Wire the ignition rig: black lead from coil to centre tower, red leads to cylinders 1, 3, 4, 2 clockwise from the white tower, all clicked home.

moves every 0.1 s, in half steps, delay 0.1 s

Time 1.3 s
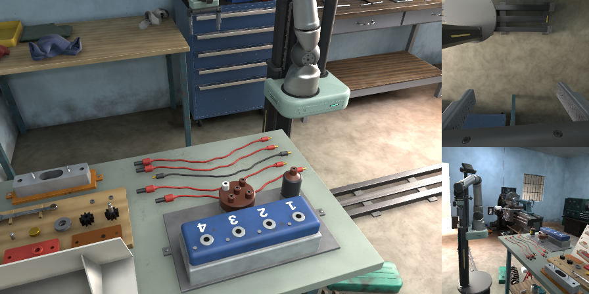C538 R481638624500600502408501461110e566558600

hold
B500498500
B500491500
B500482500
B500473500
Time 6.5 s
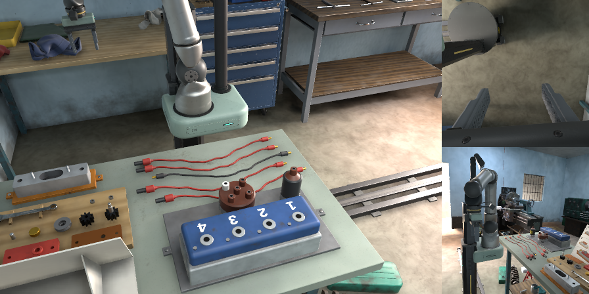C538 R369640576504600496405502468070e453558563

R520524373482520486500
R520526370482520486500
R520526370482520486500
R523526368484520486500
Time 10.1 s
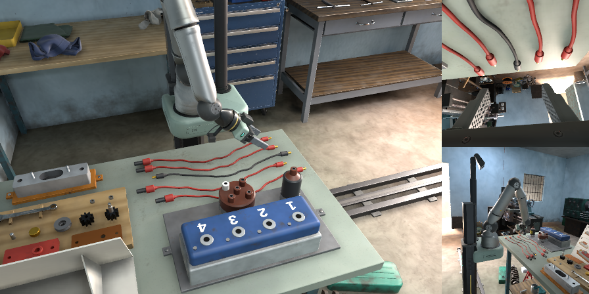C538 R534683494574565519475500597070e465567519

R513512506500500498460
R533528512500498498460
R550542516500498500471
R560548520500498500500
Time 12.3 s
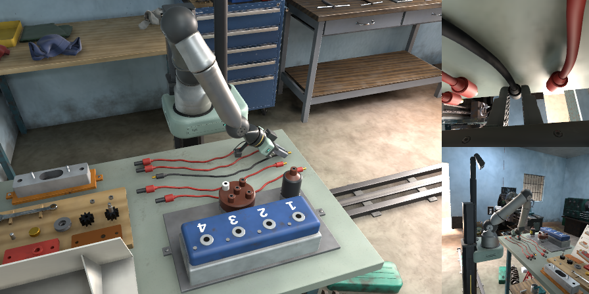C538 R555704501574564520473500596015e471586493

R498496500
R497478496496496503500
R497456492489490507500
R498430488481484510500
R494408481476480513500
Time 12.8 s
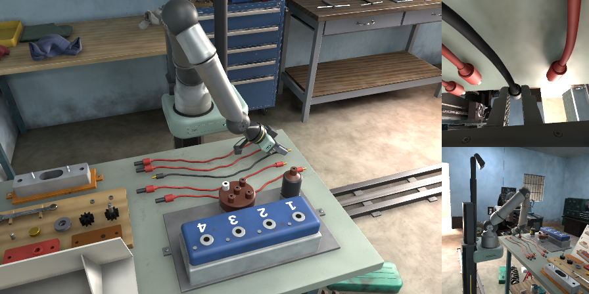C538 R555699500572567520470503595015e472580499

R491392479472476517500
R491388475465472520500
R490402468461468523500
R488422464457464525500
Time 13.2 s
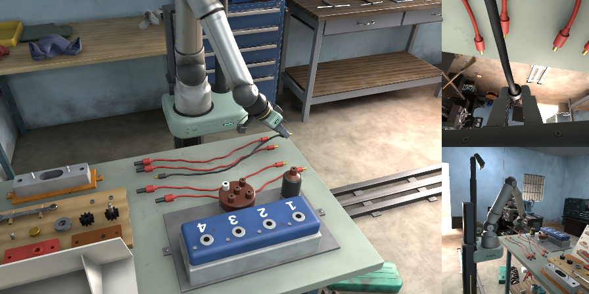C538 R553676495560579516452519586015e477562529

R489448462457464525500
R488470464457464525500
R489482462454464527500
R489484460454464527500
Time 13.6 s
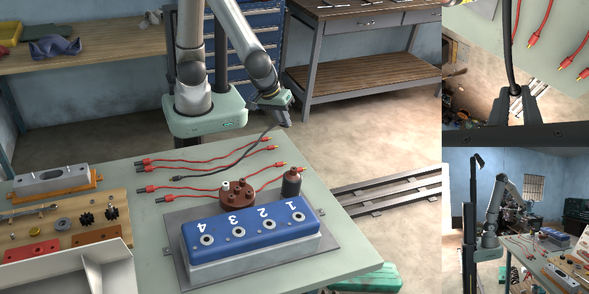C538 R550664487541591501427532560015e478558543

R491484463455464525500
R491484463455462525500
R489482462454462527500
R491482461454464527500
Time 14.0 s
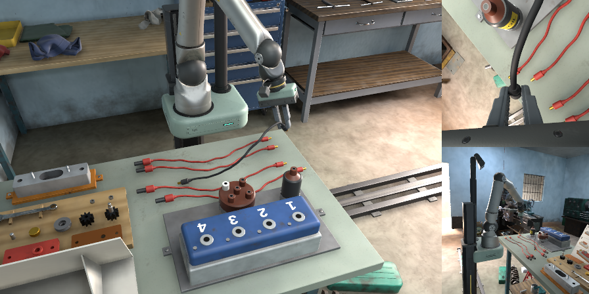C538 R548660479526594478408531525015e479558547

R491482459454464527500
R494484453455466525500
R505496430459468521500
R518510407465472520500
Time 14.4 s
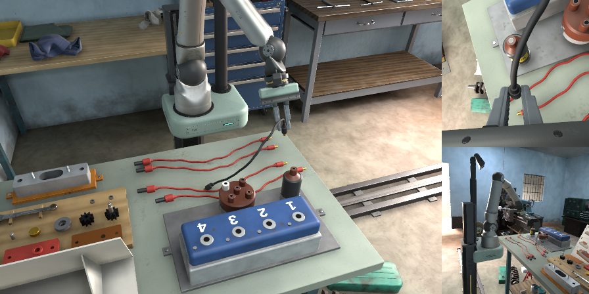C538 R546656469517586452402515491015e480558549

R522522404476482513500
R520524420485490506500
R515522443492494503500
R509520463
